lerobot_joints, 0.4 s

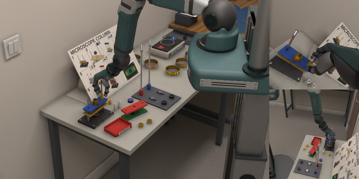R joints 33 80 89 -25 0, 537 -292 119, -1 1 -100, 84 -55 -1, 27, tips 15 26 124, 24 68 125, 6 68 125. Torso joints 922. Base. Camera 172 1423 1220, 10 -84 -53, -99 -12 0
{"j1.pos": 33.0, "j2.pos": 79.9, "j3.pos": 88.8, "j4.pos": -25.2, "j5.pos": 0.1, "grip.pos": 28, "thumb_x.pos": 14.9, "thumb_y.pos": 26.1, "thumb_z.pos": 124.2, "index_x.pos": 23.9, "index_y.pos": 67.7, "index_z.pos": 125.2, "middle_x.pos": 6.0, "middle_y.pos": 67.8, "middle_z.pos": 125.1, "t1.pos": 922.0, "forward.pos": 0.0, "left.pos": 0.0, "turn_left.pos": 0.0}

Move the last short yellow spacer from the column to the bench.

{"j1.pos": 33.0, "j2.pos": 81.8, "j3.pos": 86.9, "j4.pos": -25.4, "j5.pos": 0.1, "grip.pos": 28, "thumb_x.pos": 14.8, "thumb_y.pos": 26.2, "thumb_z.pos": 124.2, "index_x.pos": 24.1, "index_y.pos": 67.6, "index_z.pos": 125.2, "middle_x.pos": 6.0, "middle_y.pos": 68.4, "middle_z.pos": 125.2, "t1.pos": 922.0, "forward.pos": 0.2, "left.pos": 0.0, "turn_left.pos": 0.0}
